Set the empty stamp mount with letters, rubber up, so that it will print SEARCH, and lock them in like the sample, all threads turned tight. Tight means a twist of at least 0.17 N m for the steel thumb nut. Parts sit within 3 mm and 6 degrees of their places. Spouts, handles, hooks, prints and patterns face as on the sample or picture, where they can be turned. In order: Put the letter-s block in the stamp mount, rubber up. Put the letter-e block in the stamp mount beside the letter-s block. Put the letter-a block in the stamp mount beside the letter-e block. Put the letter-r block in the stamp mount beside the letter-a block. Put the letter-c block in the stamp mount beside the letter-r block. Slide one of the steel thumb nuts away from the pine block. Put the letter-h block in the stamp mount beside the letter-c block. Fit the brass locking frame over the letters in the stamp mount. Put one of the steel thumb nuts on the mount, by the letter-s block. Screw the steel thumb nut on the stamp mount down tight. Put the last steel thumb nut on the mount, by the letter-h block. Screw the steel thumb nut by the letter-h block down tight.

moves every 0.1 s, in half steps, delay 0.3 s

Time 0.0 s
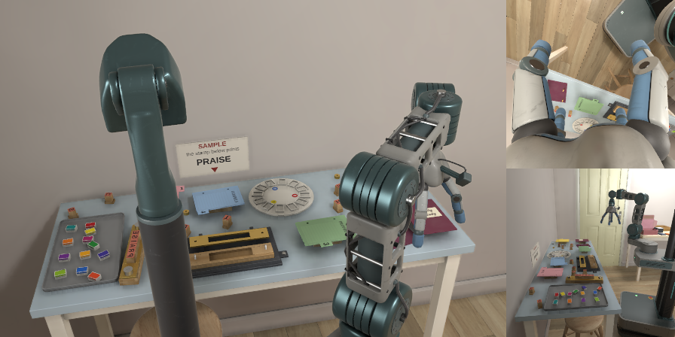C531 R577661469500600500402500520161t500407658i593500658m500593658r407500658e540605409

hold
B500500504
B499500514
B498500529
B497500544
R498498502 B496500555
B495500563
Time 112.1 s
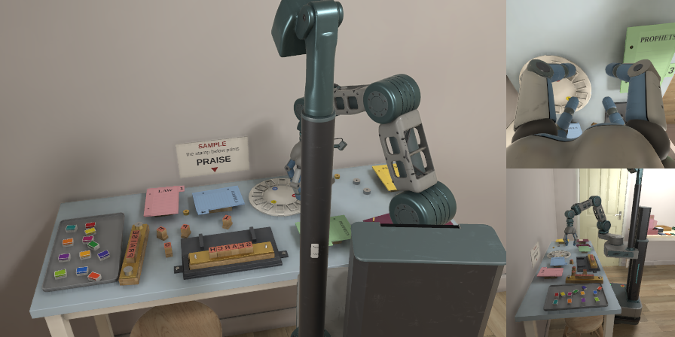C531 R533705565500600499438499422075t500453657i547500658m500547657r452500658e569612509

R596500590
R596500590502504498500
R592504584
R581508576
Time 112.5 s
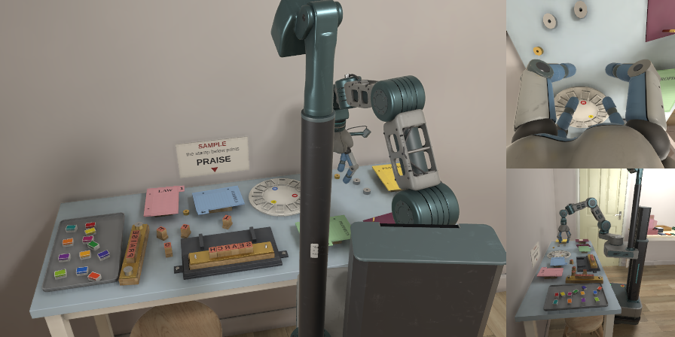C531 R553705584499600499436499423075t500453657i547500658m500547657r452500658e576616518

R561518557502502500500
R533534534
R511538515
R501528504
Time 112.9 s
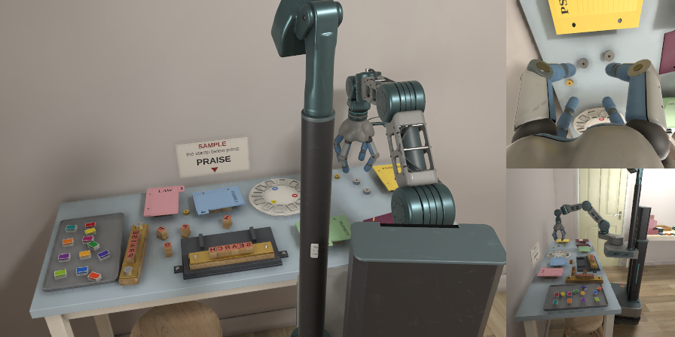C531 R572706601500600500435499424075t500453657i547500658m500547657r452500658e581623530

R500514500
hold
hold
hold
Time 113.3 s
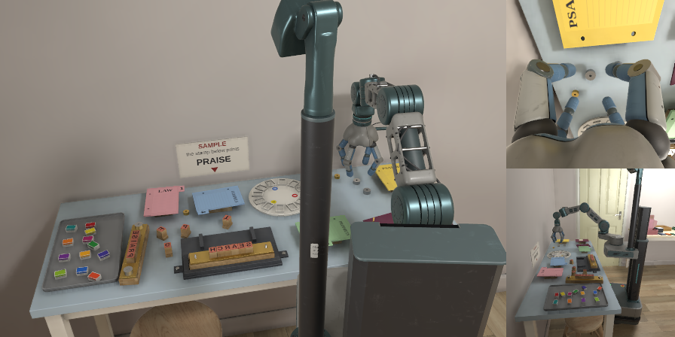C531 R575713604499600500434500425075t500453657i547500658m500547657r452500658e582627535

R500502500t500512500i488500500m500488500r513500500
R500506500
R498514500t500512500i487500500m500488500r513500500
R498520500t500512500i487500500m500488500r513500500
R498526500t500504499i494500498m500494498r507500498
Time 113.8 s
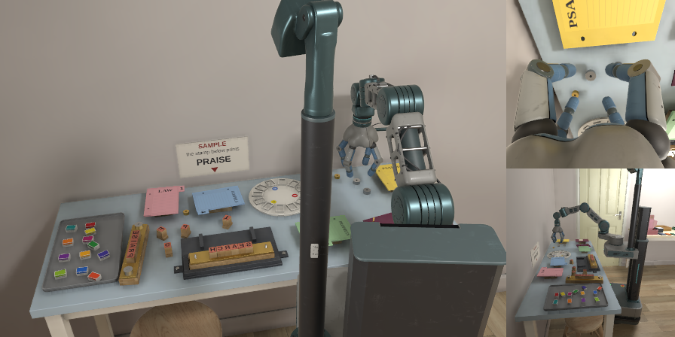C531 R575713604499600500434500425071t500456658i545500658m500545658r455500658e582627535

R500530500t500514494i479500491m500478491r522500491
R500530500t500504499i494500498m500495498r506500498
R500530500t500513496i481500492m500482493r519500492
R500528500t500496503i506500504m500506504r493500504
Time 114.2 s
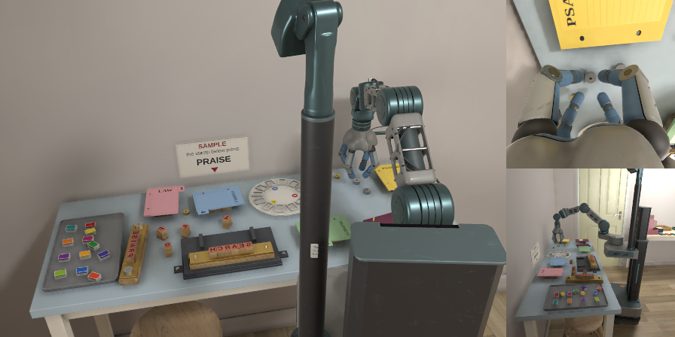C531 R575717604500600500434500425041t500471657i530500658m500530657r471500658e582628536

R500524500t500503499i494500499m500494499r506500498
R500516500t500493503i511500505m500510505r488500505
Ri510500505r490500504
R500510500498500500500i513500506m500509504r488500505
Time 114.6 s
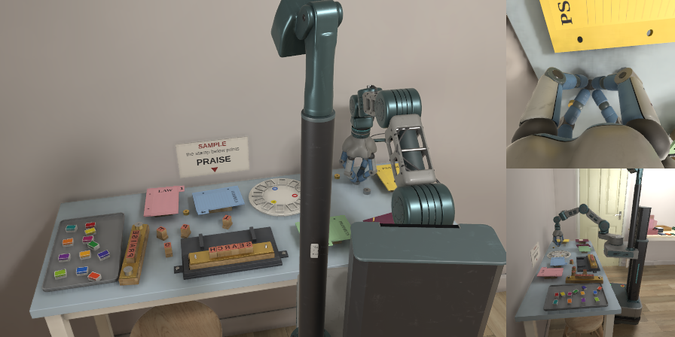C531 R575724604499600500434500425021t500478655i518500653m500519653r483500653e582631538

Ri507500503m500504502r494500503
Rt500498501
Ri505500502m500502501
Ri505500502
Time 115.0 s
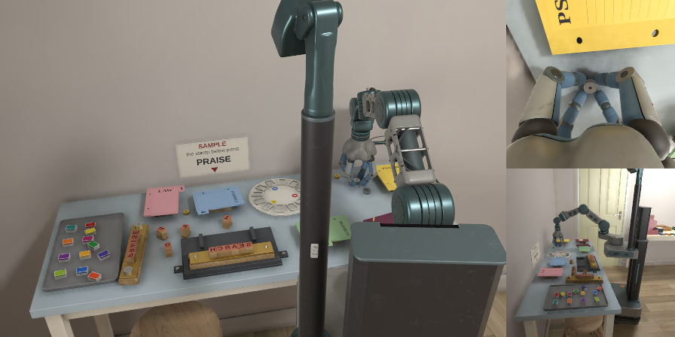C531 R575725604500600500434500425031t500475657i524500657m500525657r475500657e582631538

Rt500504501i497500501m500496501r504500501
R500504498t500504500i496500500m500496500r505500500
R500502498t500505500i495500500m500495500r506500500
Rt500506500i494500500m500494500r506500500
Rt500503499i496500498m500495498r505500498
Rt500506497i491500495m500490495r510500495
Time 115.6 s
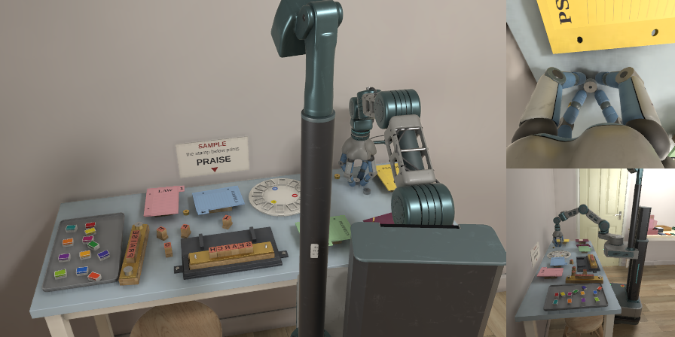C531 R575725604500600500434500425028t500476658i524500658m500524658r476500658e582631538

R500498500t500509495i485500492m500485492r515500492
R500488500
R500466500m500487494
R498436498i487500494
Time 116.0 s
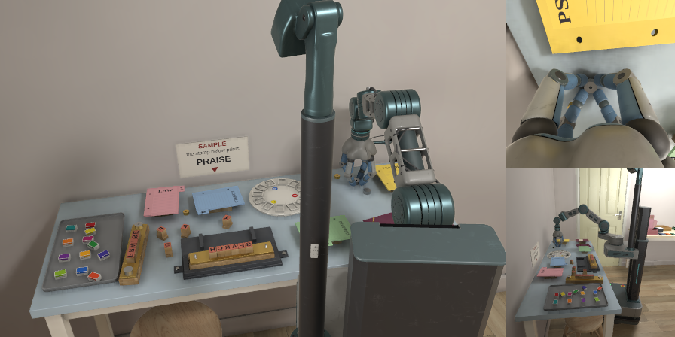C531 R575725604500600500434500425021t500480657i520500657m500519657r481500657e582631538

R486418482500494500500e499468467
R464418459500488500500e495460452
R443438434500480500500
R425466413498474500500
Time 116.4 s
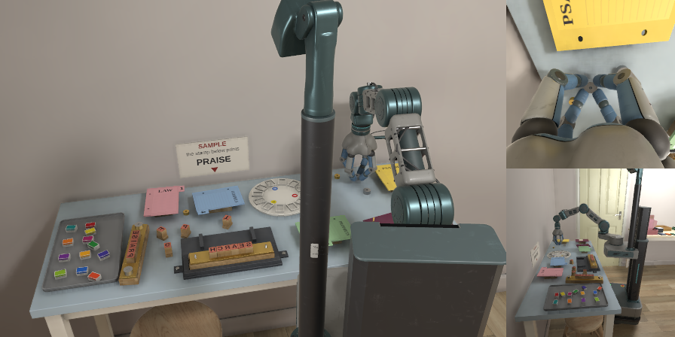C531 R575718604500600500434500425019t500480657i519500656m500519657r481500657e582629536

R416488401498470500500
R412498398498470500500
R412500398500470500500
R412500398498470500500
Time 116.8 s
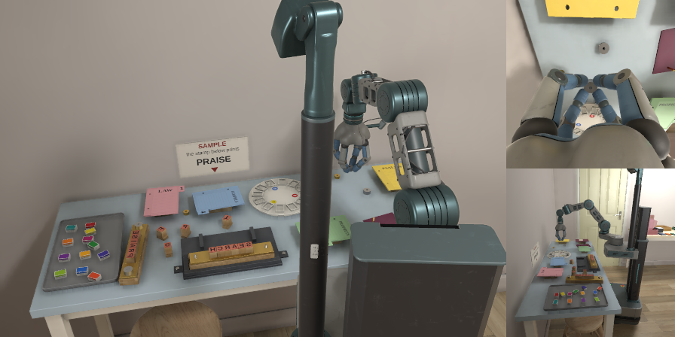C531 R564705591500600501445500417019t500480657i519500656m500519657r481500657e580619523

R413500396498470500500
R411500398498470502500
R411500398498468502500
R412500398498468502500
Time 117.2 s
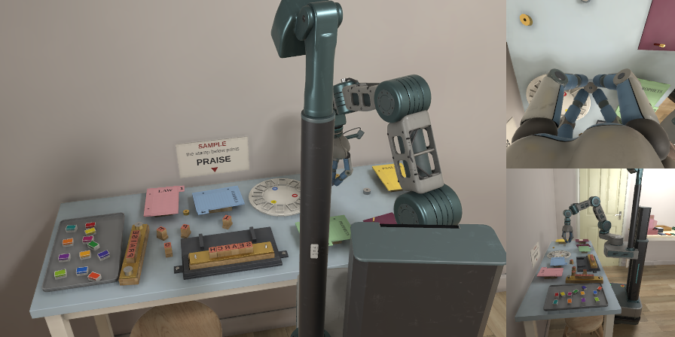C531 R545705570501600501464501407019t500480657i519500656m500519657r481500657e576612510

R412500398500470500500
R412500398500470500500
R412500398498470500500
R412500398498470502500
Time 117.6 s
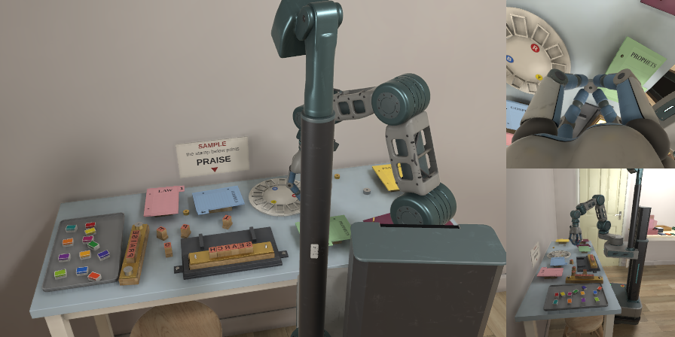C531 R524705545500600501489501401019t500480657i519500656m500519657r481500657e571608499

R417500403498470502500
R424502411498472500500
R440512431498480500500e461510493
R462526459500488502500
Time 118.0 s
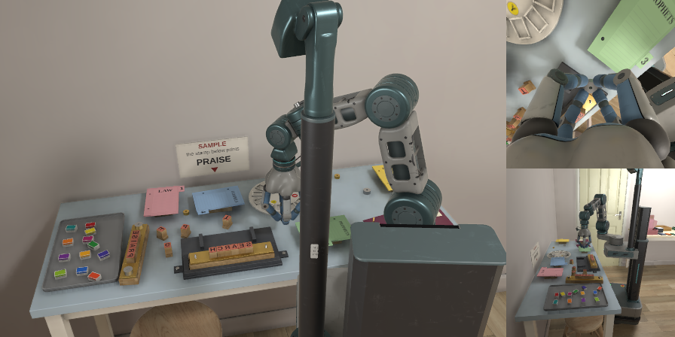C531 R508705526500600501508501400019t500480657i519500656m500519657r481500657e565607497

R486530480500494502500
R495524495
R498514500
hold
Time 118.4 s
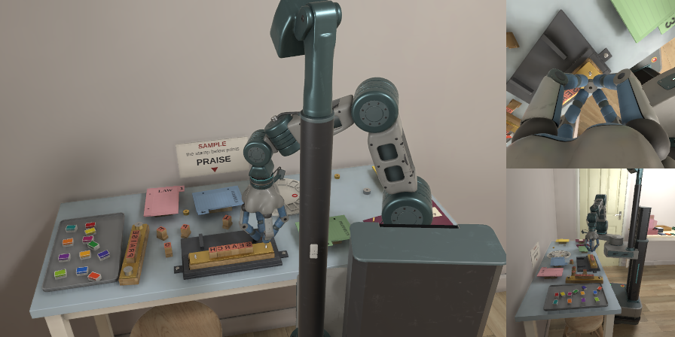C531 R495707511500600500524500403019t500480657i519500656m500519657r481500657e557609495

hold
hold
R503500505
R506500510
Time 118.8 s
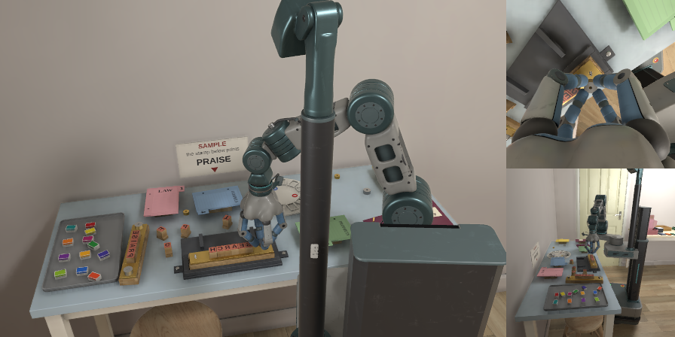C531 R495711510500600500525500403019t500480657i519500656m500519657r481500657e555610495

R509500514
R511502517
R508506512
R505510507
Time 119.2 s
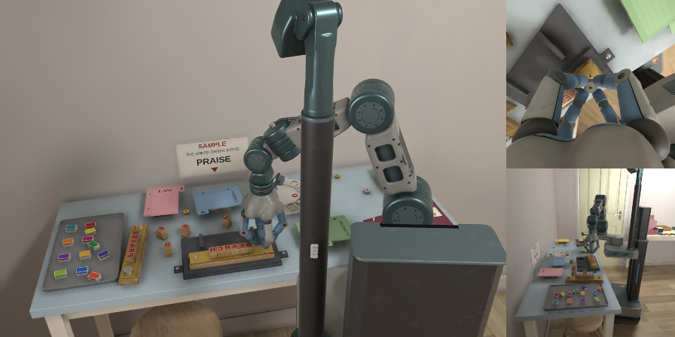C531 R495711512500600500525500403019t500480657i519500656m500519657r481500657e555610496

R502512502
R500514500i487499494r513499493
R500512500i487499494r513499493
R500510500i487499494r513499494
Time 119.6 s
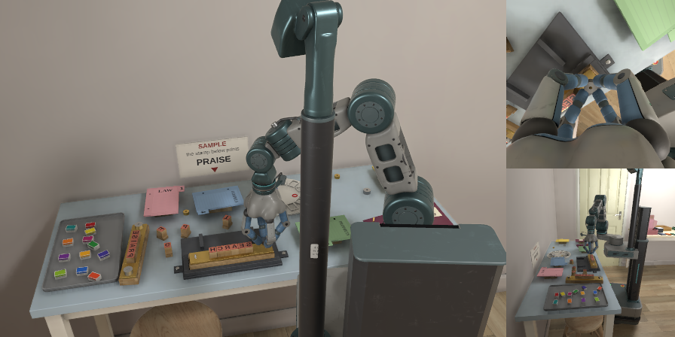C531 R497713514500600500525500403019t500480657i519500656m500519657r481500657e556610496

R500510500i487499494r513499494
R500510500i487499494r512499494
Ri487499494r512499494
Ri487499494r512499494
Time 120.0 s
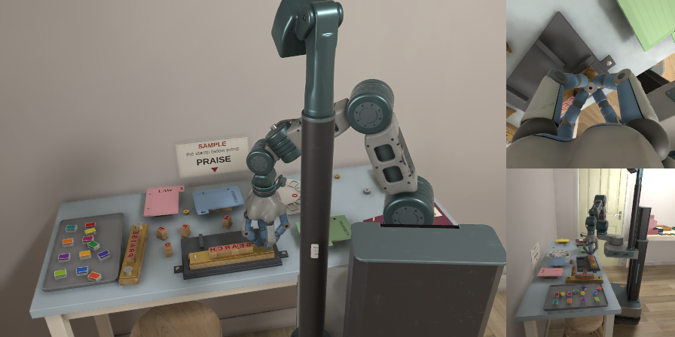C531 R497714514500600500524500403019t500481657i519500656m500518656r482500656e555610497

Ri487498494r512498494
Ri487498494r512498494
Ri487498494r512498494
R502508500i487498494r512498494
R502504502i487498494r512498494
R501502504i487498494r512498494
R497504503i487498494r512498494
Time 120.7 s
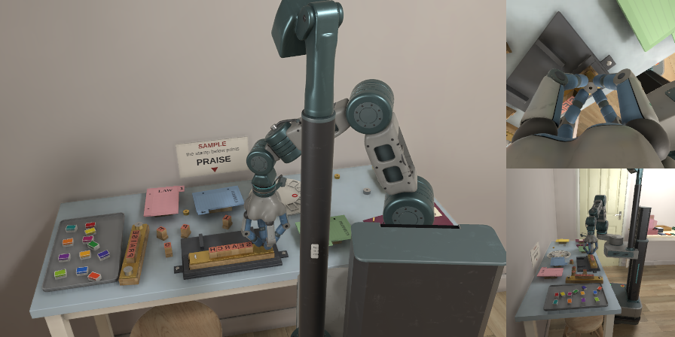C531 R497714514500600500524500403019t500481657i519500656m500518656r482500656e555610497

R496504499i487498494r512498494
R497504497i487498494m501488494r512498494
R497504495i487498494m501488494r512498494
R499504494i487498494m501488494r512498494
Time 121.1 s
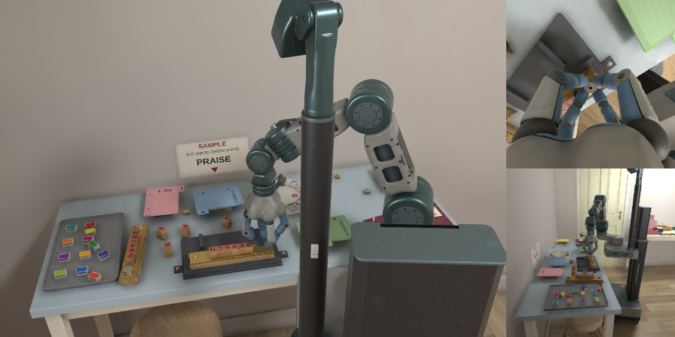C531 R496714515500600500524500403019t500481657i519500656m500518656r482500656e555610497

R501504494i487498494m501488494r512498494
R503504495i487498494m501488494r512498494
R505504495i487498494m501488494r512498494
R507504497t500509496i487498494m501488494r512498494
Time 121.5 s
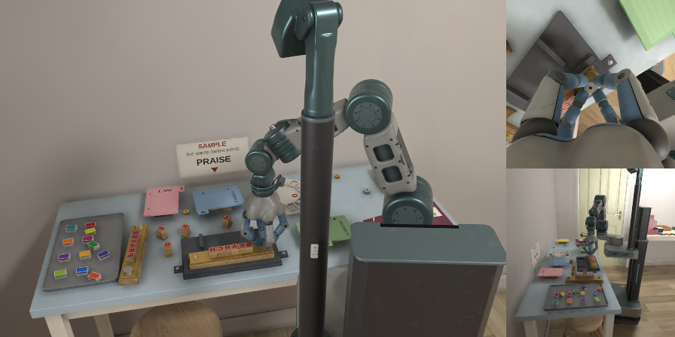C531 R496714514500600500524500403019t500481657i519500656m500518656r482500656e554610497

R506502501i487498494m501488494r512498494
R505500503i487498494m501488494r512498495
Ri487498494m501488494r512498494
R503500505i487498494m501488494r513498494
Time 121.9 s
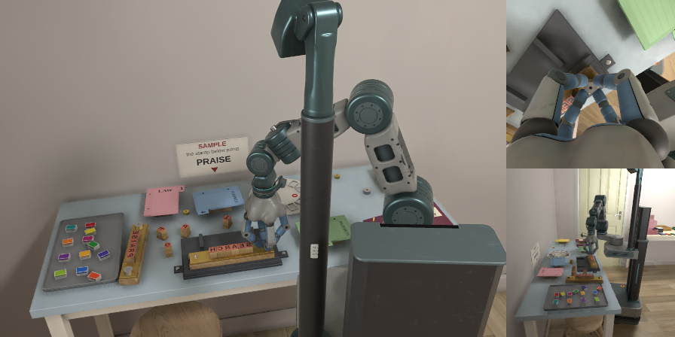C531 R497714513500600500524500403019t500481657i519500656m500518656r481500656e555610496

R503500507i488498494m501488494r513498494
R501500506i488498494r513498494
R499500504i488498494r513498494
R500500500t500508496i488498494r513498494
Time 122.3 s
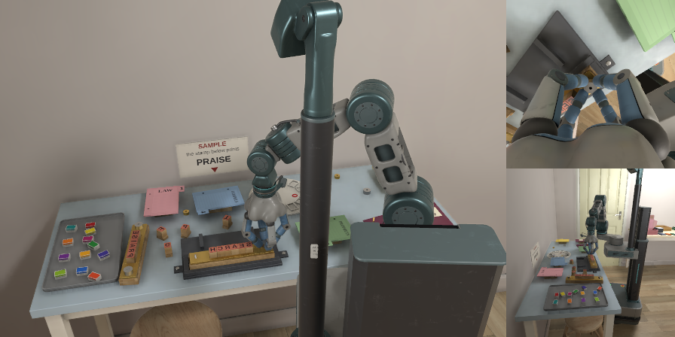C531 R497714514500600500525500403019t500481656i519500656m500519657r481500657e555610496

R500500498i487498494r513498494
R500502500i487498494r513498494
R500504500i487498494r513498494
R500504500i487498494r513498494
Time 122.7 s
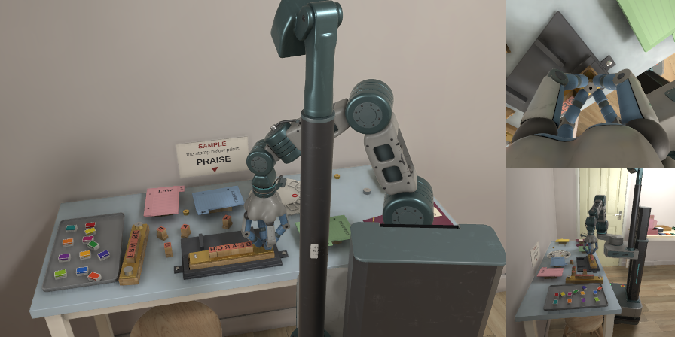C531 R497714514500600500525500403019t500481656i519500656m500519657r481500657e555610497

R500504500i487498494r513498494
Ri488498494r513498494
Ri488498494r513498494
Ri488498494m500487494r513498494
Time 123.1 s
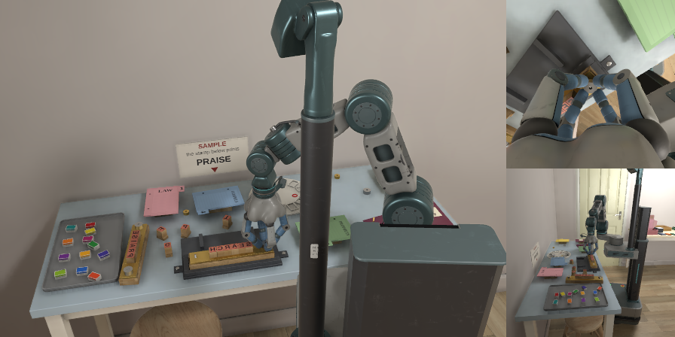C531 R497715514500600500524500403019t500481656i519500657m500519657r481500657e554610497

Ri488498494r513498494
R500498500500502500500i488498494r513498494
R500498500500514500500i488498494r513498494
R500500500500532500500i488498494r513498494
R500500500500564500500i487498494r513498494
R500498500500592500500i487498494r513498494
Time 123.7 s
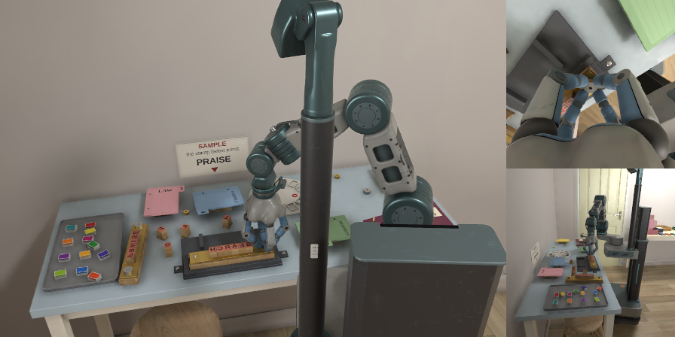C531 R497715514500600500523500403019t500481656i519500657m500519657r481500657e554610497

R500498500500608500500i488498494r513498494
R500500500500614500500i487498494r513498494
R502500500500616500500i487498493r513498493e503506497
R502498500500616500500i487498494r513498494
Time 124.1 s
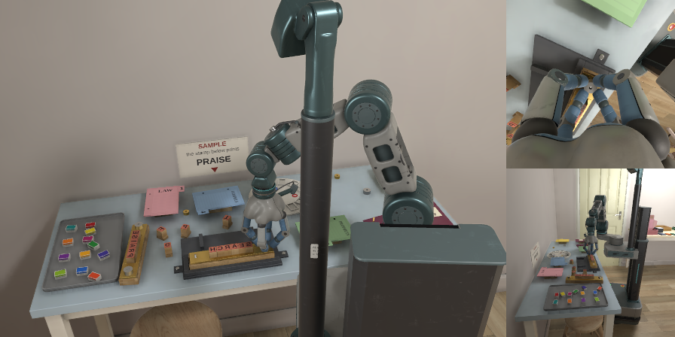C531 R496715514500600500462500408019t500481656i519500657m500519657r481500657e554610497

R500498500500616500500i487498494r513498494
R500500500500616500500i488498493m500487493r513498493
R500498500500616500500i487498493r513498493
R502498500500616500500i487498494r513498494
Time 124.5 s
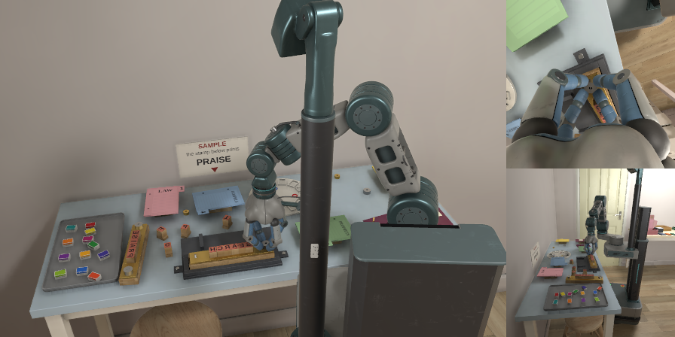C531 R497715514500600500409500458019t500481656i519500657m500519657r481500657e555611496

R500498500500616500500i487498494r513498494
R500498500500616500500i487498494r513498494e505508495
R500498500500614500500i487498494r513498494
R500498500500614502500i487498494r513498494
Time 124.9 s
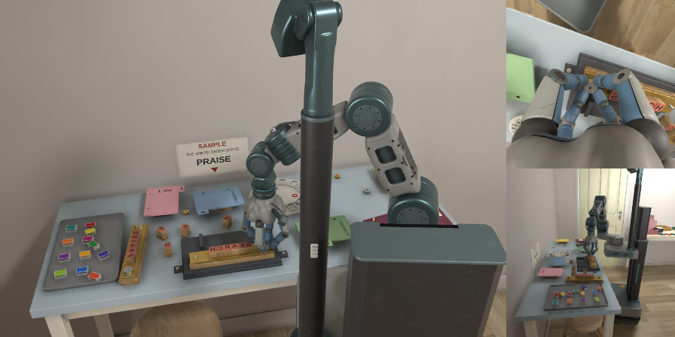C531 R497716514500600500408500540019t500481656i519500656m500519656r481500657e555611496

R500498500500616502500i487498494r513498494
R500498500500616500500i487498494r513498494
R500498500500616500500i487498494r513498494
R500498500500616500500i487498494r513498494
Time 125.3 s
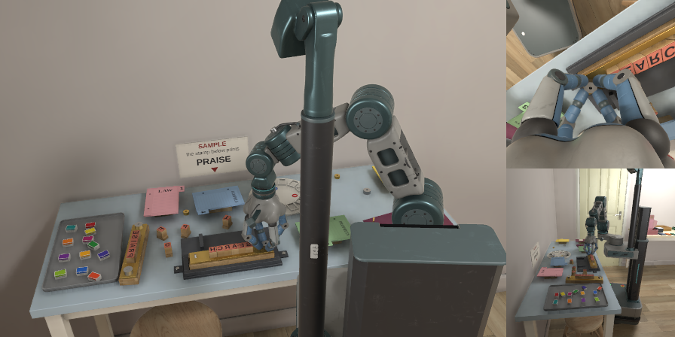C531 R497716514500600500479500598019t500481656i519500657m500519656r481500657e555613495

R500498500500614500500i488498494r513498494
R500498500500606500500i487498494r513498494
R500498500502580500500i487498494r513498494e506506491
R500498500502548500500i487498494r513498494
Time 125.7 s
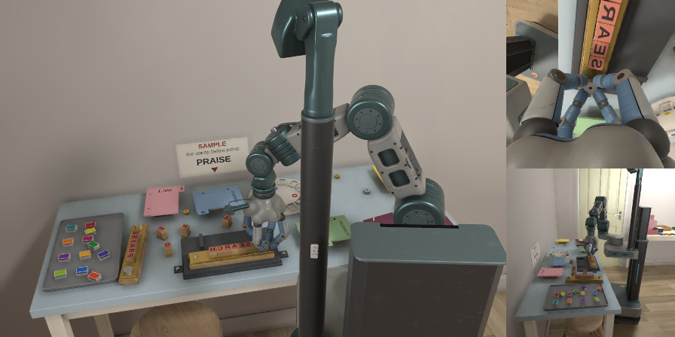C531 R497715514500600500559500581019t500481656i519500657m500519656r481500657e555613495

R500498500500522502500i488498494r513498494
Ri487498494r513498494
Ri487498493r513498493
Ri487498493r513498493
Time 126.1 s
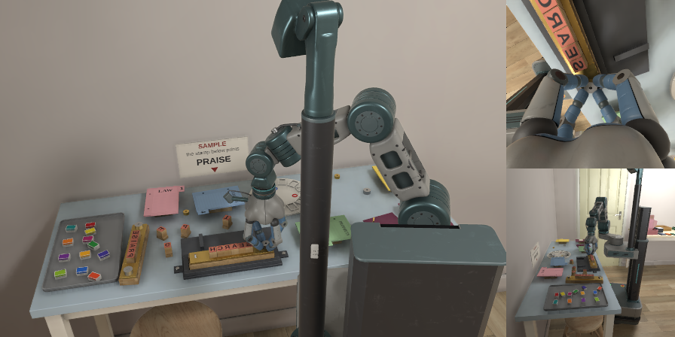C531 R496716514500600500586500550019t500481656i519500657m500519656r481500657e556614494

Ri487498493r513498493
R502498500500492500500t500504498i494499497m500494497r507499497
R500494500500480500500t500501500i500500501m500501500r500500501
R500490500500452500500t500498500i502500500m500502500r498500500
R500486500500416500500t500498500i502500500m500502500r498500500
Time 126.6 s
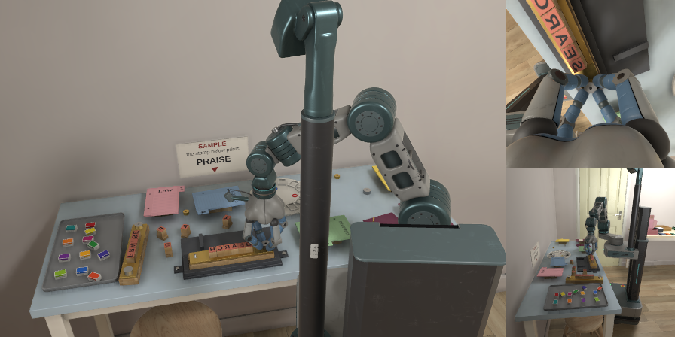C531 R496716514500600500587500550019t500481656i519500656m500519656r481500657e556614494

R502486500500392500500
R502494500500382498500i502500500m500502500r498500500
R500498500500378500500t500498500i502500500r498500500
R500500500500378500500i502500500m500502500r498500500
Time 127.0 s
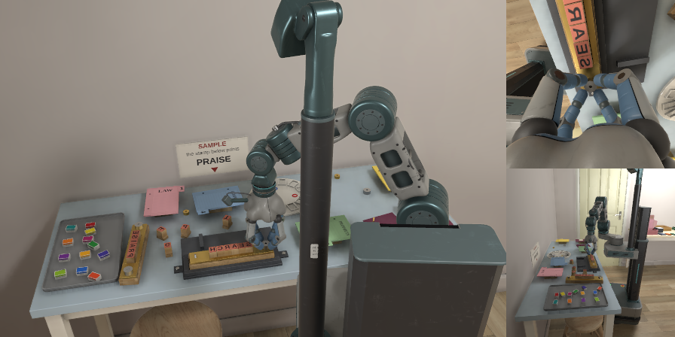C531 R496714514499600500564500577023t500479657i521500657m500521657r479500657e556613495

R500500500500378500500
R500500500500378500500t500499501m500501501
R500500500500378500500m500501501
R500500500500380500500r499500500e500502498
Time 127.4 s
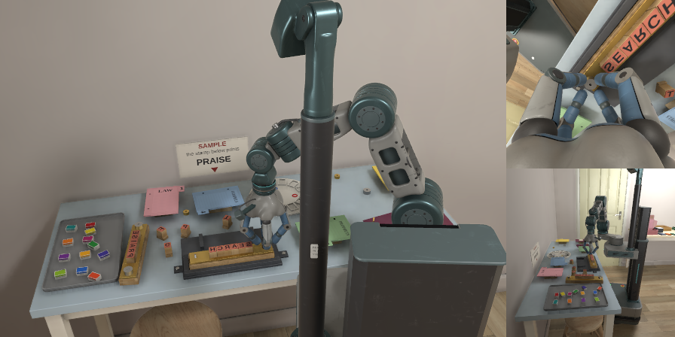C531 R497713514500600500471500596027t500477657i523500657m500523657r477500657e556611496

R500500498500380500500
R500500498500378500500
R500500500500378500500
R500500502502380500500
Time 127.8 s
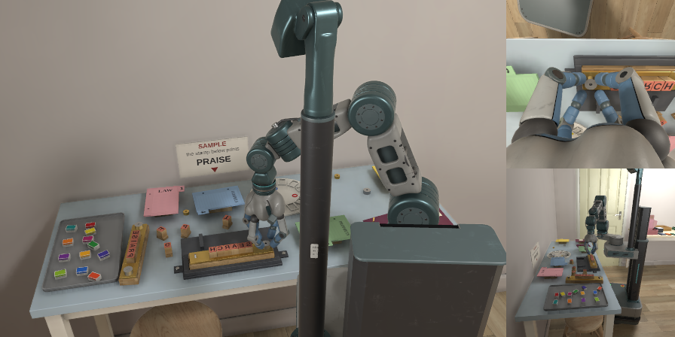C531 R496713514500600500412500548029t500476658i524500657m500524658r476500657e556611496

R500500500502380500500
R500500500500378500500
R500500500500378498500
R500498500500378500500
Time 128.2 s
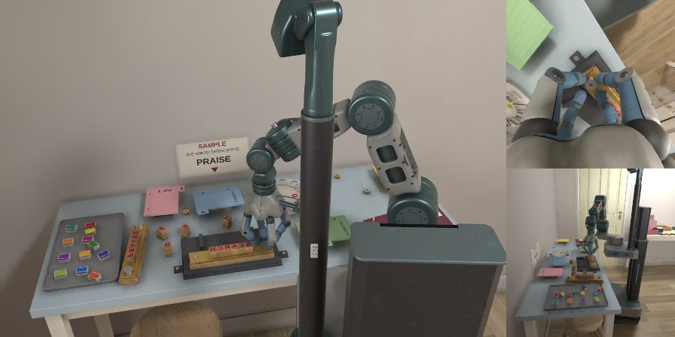C531 R497713514500600500407500463029t500476658i524500657m500524658r476500657e556610496

R500500500500380500500
R500502500500380500500e500504498
R500506500502380500500
R500510498502382500500
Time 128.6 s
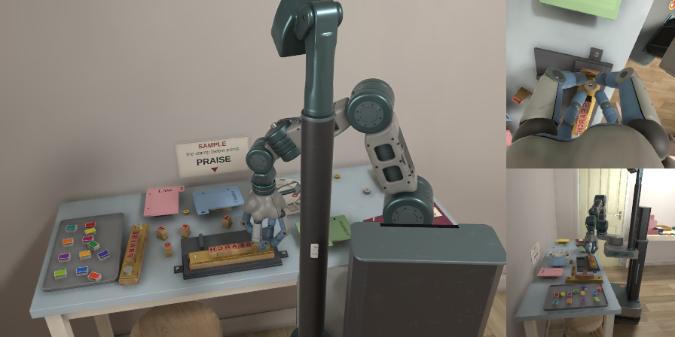C531 R497713514500600500471500404029t500476658i524500657m500524658r476500657e555610497

R500512500500400500500
R500508500500432500500
R502504500500464500500
R500502500500486500500
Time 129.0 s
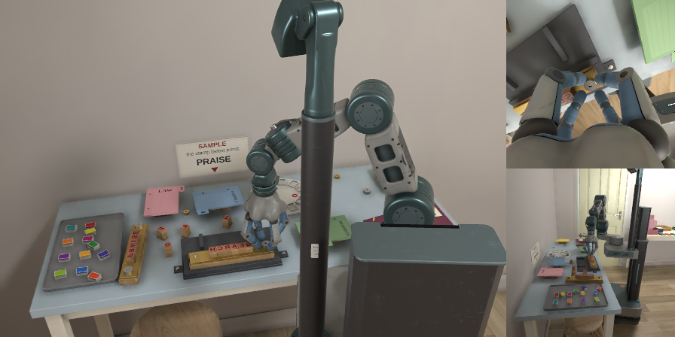C531 R497714514500600500554500416029t500476658i524500657m500524658r476500657e555610497

hold
hold
hold
R500498500500514500500t500505500i496500500m500495500r505500500
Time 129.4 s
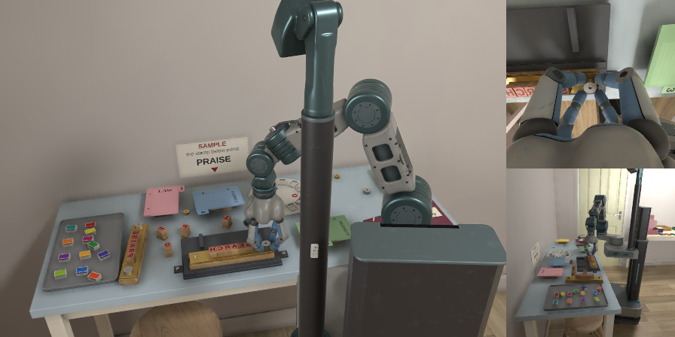C531 R497715514500600500579500439029t500476658i524500657m500524658r476500657e554610497

R500498500500534500500
R500498498500568500500t500505500m500495500
R500500498500598500500t500502499i498500499m500497498r503500499
R500500500500616500500t500505497i493500497m500492496r507500496
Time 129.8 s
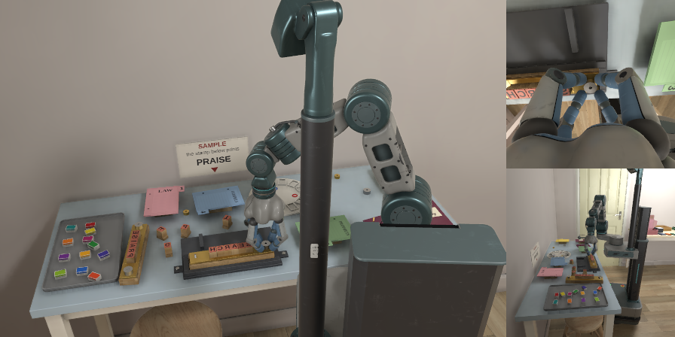C531 R497715514500600500575500433025t500478658i522500657m500522658r478500657e554610497

R500500500500620500500t500509495i488500494m500487493r512500493
R500498500500622500500r512500494e505506497
R500498500500622500500
R500498500500622500500
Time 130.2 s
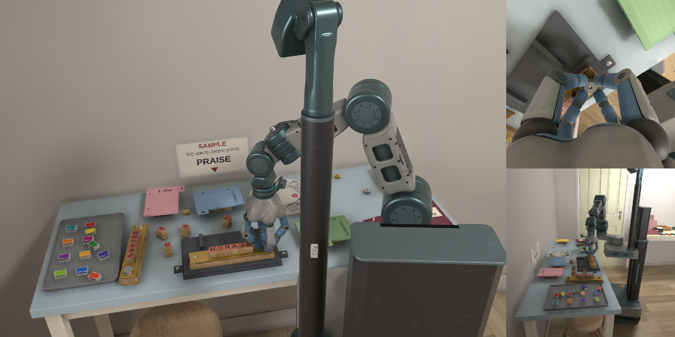C531 R497715514500600500501500400020t500480657i520500657m500520657r480500657e554610497

R500498500500620500500
R500498500500620500500
R500498500500622500500
R500498500500622500500
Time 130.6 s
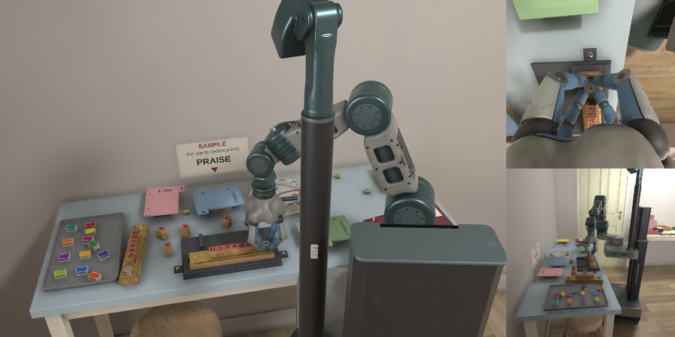C531 R497715514500600500423500436020t500481657i519500656m500519657r480500656e555611497

R500498500500622500500e505506495
R500498500500622500500
R500498500500622500500
R500498500500620500500
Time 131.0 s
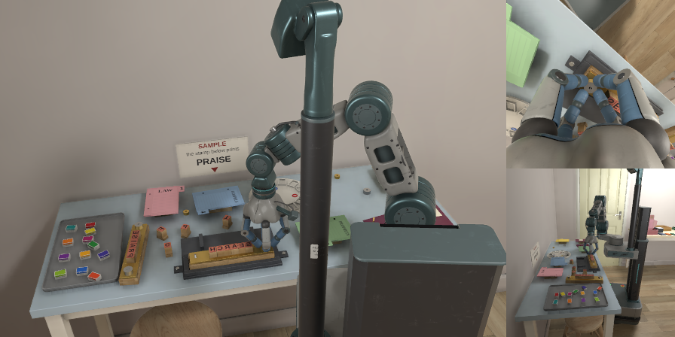C531 R496715514500600500400500508020t500481657i519500656m500519657r480500656e555611496

R500498500500620502500
R500498500500622502500
R500498500500622500500
R500498500500622500500e504510493
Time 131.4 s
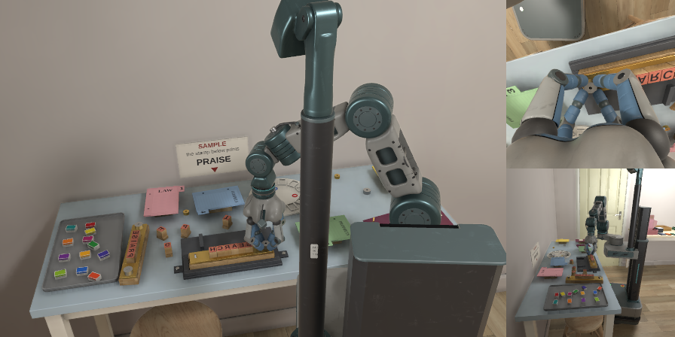C531 R496715514500600500443500582020t500481657i519500656m500519657r480500656e555612496

R500498500500620500500
R502498498500618500500
R500498500500612500500
R500498500500584500500
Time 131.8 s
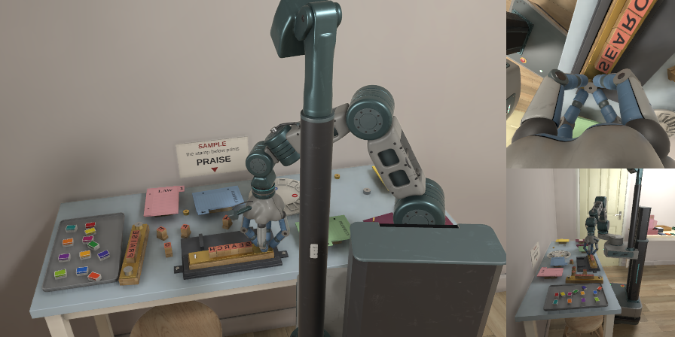C531 R496715514500600500538500592020t500481657i519500656m500519657r481500656e556614495

R500498500500552500500
R500498500500524500500
hold
hold
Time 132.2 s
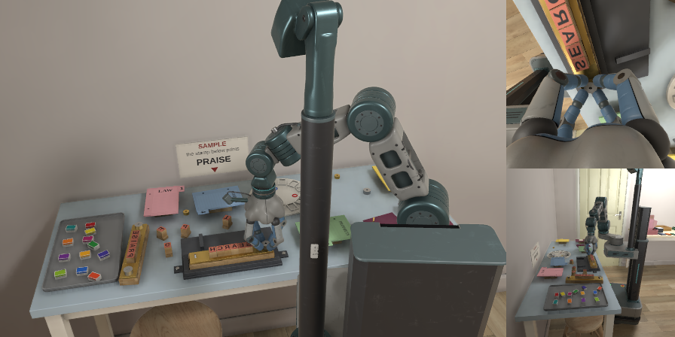C531 R496715514500600500585500553020t500481657i519500656m500519657r480500656e556614495

Rt500506497i492500496m500490496r509500496
Rt500505498i494500497m500493497r507500497
hold
Rm500492496
R500496500
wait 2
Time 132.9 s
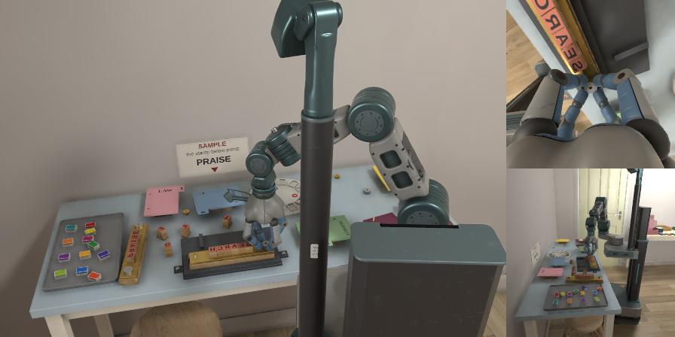C531 R496715514500600500587500550020t500480657i519500656m500519657r480500657e556614495

hold
R500496500500486500500t500503499i497500499m500496499r503500499
R500492500500466500500t500499500i501500500m500499500r501500500
R500488500500432500500t500498500i502500500m500502500r498500500
R500486498500402500500t500498500i502500500m500502500r497500500
